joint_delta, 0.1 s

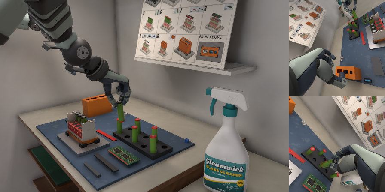R joints 139 16 56 112 55 9 1, 529 -60 157, 14 1 -99, 99 5 14, 11, tips 13 27 104, 20 50 105, 6 51 105, -8 35 48. L joints 152 39 19 94 17 -38 -69, 544 262 186, 0 0 -100, -70 71 0, 31, tips 12 -9 91, 13 -70 92, 5 -37 62, -8 -34 55. Torso joints 711. Base. Camera 192 -672 378, 55 79 -28, 81 -58 -2

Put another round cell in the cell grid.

R535439546551542505616489t502514495i499493498m499493497r500501499 L501501500501500500500501t500500500i500500500m500500500r500500500 B500500500
